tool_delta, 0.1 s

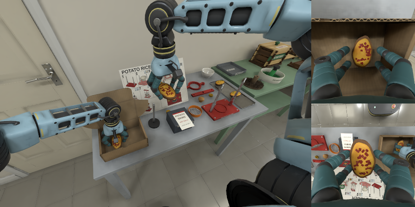R 37 271 347, 9 99 4, -92 10 -37, 46, tips 19 -33 131, 19 29 131, -19 29 131, -19 -31 131. L -199 556 316, -10 99 -3, -93 -11 -36, 55, tips 19 36 131, 19 -36 131, -19 -36 131, -19 36 131. Base. Head -22 44. Camera 607, 0 70 72, 100 0 0

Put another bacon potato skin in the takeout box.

R487537531500500500485t500503500i500494499m500495499r500505499 L499511450501500509501t500499500i500500500m500499500r500501500 B500500500
